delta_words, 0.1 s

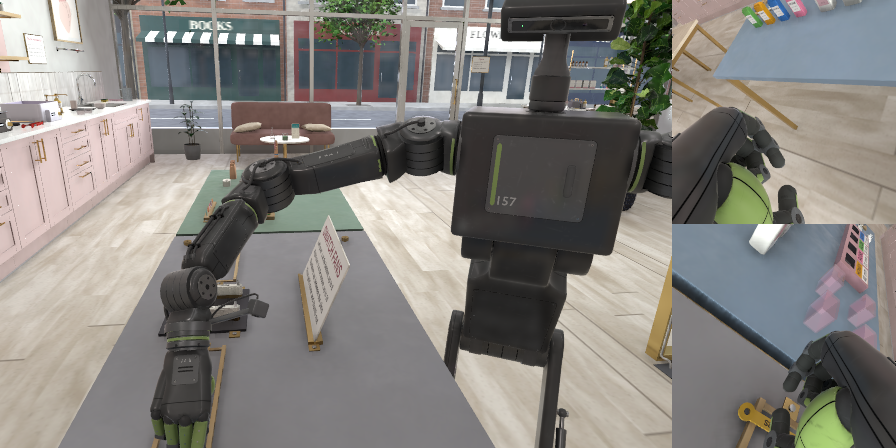R -183 511 514, 0 100 0, 16 0 -99, 8, tips 17 31 106, 18 63 107, 7 43 74, -10 40 66, -21 39 59. L 588 294 350, 0 100 -1, 53 1 85, 8, tips 17 -30 107, 18 -64 108, 7 -43 74, -10 -40 66, -22 -39 60. Base. Camera 561, 1 32 95, 100 -2 0

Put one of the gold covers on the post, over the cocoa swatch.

R left 2 down 9 away 2 open 1t500500500i500500500m500500500r500500500l500500500 L right 0 tipaway 0 close 1t500500500i500500500m500500500r500500500l501500500 B500500500
